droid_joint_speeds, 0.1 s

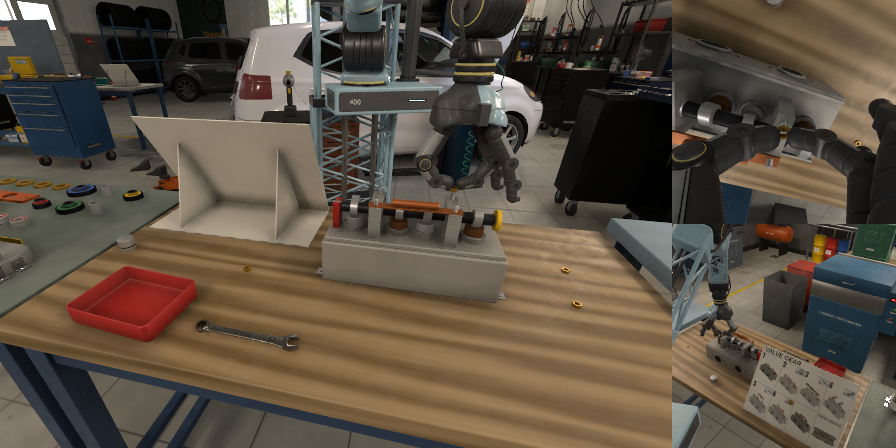R joints 21 39 29 106 -27 42 -60, 712 2 174, 1 0 -100, 14 99 0, 6, tips 0 -16 158, 30 97 175, 0 13 160, -30 96 176. Torso joints 579. Base. Camera 1221 -312 394, -87 16 -47, 18 98 0

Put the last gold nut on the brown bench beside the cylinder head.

[0.03, -0.08, 0.04, -0.01, 0.05, 0.09, -0.04, 1.00, 0.000, 0.000, 0.000, 0.000, 0.000, 0.000, 0.000, 0.000, 0.000, 0.000, 0.028, -0.017, 0.000, 0.000, 0.000, 0.00]
